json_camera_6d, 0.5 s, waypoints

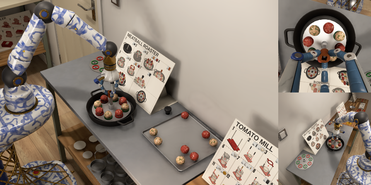R -144 1 1822, -2 81 59, -31 -57 76, 23, tips 0 -20 144, 17 10 144, -16 9 144. Base. Camera 1235, 0 -79 -61
{"arm": {"position": [-0.144, 0.001, 1.822], "rotation": [-0.951, 0.164, -0.262, -0.308, -0.570, 0.762], "gripper": 0.023, "thumb": [0.000, -0.020, 0.144], "index": [0.017, 0.010, 0.144], "middle": [-0.016, 0.009, 0.144]}, "base": [0.000, 0.000, 0.000]}

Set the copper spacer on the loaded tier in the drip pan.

{"arm": {"position": [-0.143, 0.032, 1.847], "rotation": [-0.951, 0.165, -0.262, -0.308, -0.570, 0.762], "gripper": 0.008, "thumb": [0.000, 0.003, 0.131], "index": [-0.012, -0.007, 0.123], "middle": [0.012, -0.006, 0.124]}, "base": [0.000, 0.000, 0.000]}
